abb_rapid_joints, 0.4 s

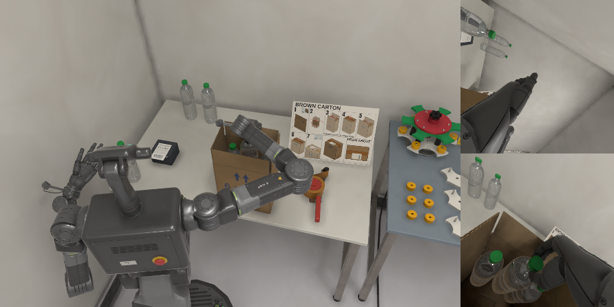R joints 94 75 -88 113 55 -74 65, 485 -397 1088, 9 -4 -100, 92 -38 10, 18, tips 15 29 124, 24 63 125, 6 59 125, -10 43 56, -22 42 51. L joints -11 12 25 130 123 -44 76, 348 251 1219, 12 -48 87, -92 27 27, 29, tips 56 -104 74, 26 -141 100, 4 -154 102, -18 -145 97, -40 -123 85. Torso joints 359. Base. Camera -673 -334 2228, 69 2 -73, -5 -100 -7
T_ROB_R: MoveAbsJ [94.4,74.7,-88.5,113.1,55.2,-74.4,64.5], vmax, fine, tool0;
T_ROB_R: g_MoveTo 17.8;
T_ROB_R: Set_thumb [14.5,28.6,123.8];
T_ROB_R: Set_index [24.0,63.5,125.4];
T_ROB_R: Set_middle [6.5,59.2,125.4];
T_ROB_R: Set_ring [-9.8,43.2,56.1];
T_ROB_R: Set_little [-21.7,41.6,50.6];
T_ROB_L: MoveAbsJ [-11.3,12.4,24.6,130.0,122.9,-43.5,76.4], vmax, fine, tool0;
T_ROB_L: g_MoveTo 28.7;
T_ROB_L: Set_thumb [55.7,-103.7,74.3];
T_ROB_L: Set_index [26.4,-140.9,100.3];
T_ROB_L: Set_middle [4.5,-153.8,101.7];
T_ROB_L: Set_ring [-18.1,-145.4,96.9];
T_ROB_L: Set_little [-40.4,-123.0,85.0];
Set_torso [359.0];
Set_base [0.0,0.0,0.0];

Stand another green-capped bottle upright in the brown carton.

T_ROB_R: MoveAbsJ [88.2,75.1,-93.5,114.4,45.5,-67.1,72.3], vmax, fine, tool0;
T_ROB_R: g_MoveTo 3.0;
T_ROB_R: Set_thumb [17.1,47.4,117.9];
T_ROB_R: Set_index [21.6,49.4,120.4];
T_ROB_R: Set_middle [6.3,55.2,123.7];
T_ROB_R: Set_ring [-10.1,42.6,55.8];
T_ROB_R: Set_little [-21.3,41.6,50.6];
T_ROB_L: MoveAbsJ [-11.4,12.4,24.7,130.1,123.0,-43.5,76.5], vmax, fine, tool0;
T_ROB_L: g_MoveTo 28.5;
T_ROB_L: Set_thumb [55.0,-103.7,74.3];
T_ROB_L: Set_index [27.1,-143.4,97.0];
T_ROB_L: Set_middle [4.5,-153.7,101.9];
T_ROB_L: Set_ring [-18.1,-145.3,97.0];
T_ROB_L: Set_little [-39.6,-122.6,85.4];
Set_base [-0.1,0.0,0.0];
